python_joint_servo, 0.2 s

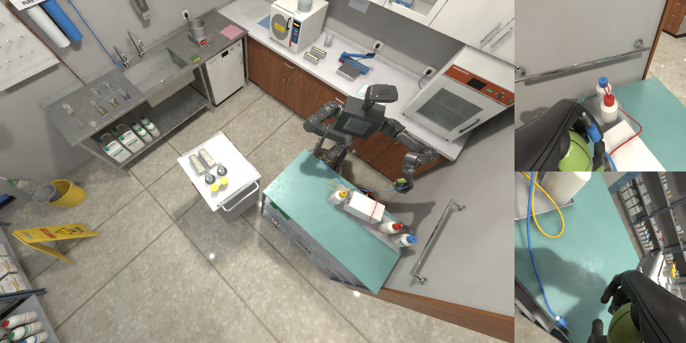R joints 111 24 -107 129 -98 99 -72, 347 -117 138, -24 -29 -93, 96 -23 -17, 14, tips 17 27 107, 17 67 108, 7 43 75, -10 40 66, -21 39 60. L joints 104 51 -71 97 64 -107 116, 553 301 348, 40 -31 -87, -36 -92 16, 0, tips 16 -38 105, 19 -53 108, 7 -45 63, -10 -43 56, -22 -41 51. Torso joints 432. Base. Camera 1235 -370 1513, -38 -14 -91, -37 93 1
right.servo_j([1.931, 0.413, -1.868, 2.248, -1.716, 1.728, -1.262])
right.gripper.move(0.014)
right.move_thumb(0.017, 0.027, 0.107)
right.move_index(0.017, 0.067, 0.108)
right.move_middle(0.007, 0.043, 0.075)
right.move_ring(-0.010, 0.040, 0.066)
right.move_little(-0.021, 0.039, 0.060)
left.servo_j([1.808, 0.891, -1.237, 1.697, 1.119, -1.861, 2.026])
left.gripper.move(0.000)
left.move_thumb(0.016, -0.038, 0.105)
left.move_index(0.019, -0.053, 0.108)
left.move_middle(0.007, -0.045, 0.063)
left.move_ring(-0.010, -0.043, 0.056)
left.move_little(-0.022, -0.041, 0.051)
torso.move(0.432)
base.move(0.000, 0.000, 0.000)

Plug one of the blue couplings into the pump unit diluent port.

right.servo_j([1.913, 0.365, -1.953, 2.237, -1.688, 1.699, -1.151])
right.move_ring(-0.010, 0.040, 0.067)
left.move_thumb(0.019, -0.051, 0.098)
left.move_index(0.022, -0.039, 0.099)
left.move_ring(-0.011, -0.043, 0.055)
left.move_little(-0.021, -0.042, 0.052)
